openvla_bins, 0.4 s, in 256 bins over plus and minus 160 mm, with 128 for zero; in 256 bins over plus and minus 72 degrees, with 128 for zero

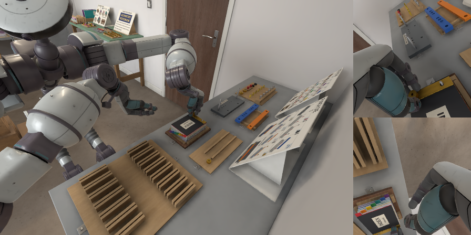R -111 -32 745, 90 19 39, -43 38 82, 4, tips 21 41 153, 24 76 154, 9 54 93. L 86 -30 870, -5 78 62, -67 43 -61, 11, tips 21 -39 153, 34 -71 155, 9 -72 155. Base. Camera 584, 6 -78 -62

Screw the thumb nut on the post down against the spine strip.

128 128 128 128 128 128 8 128 128 128 128 128 128 128 128 128 128 128 128 126 153 148 0 129 118 126 127 129 127 128 129 126 128 128 128
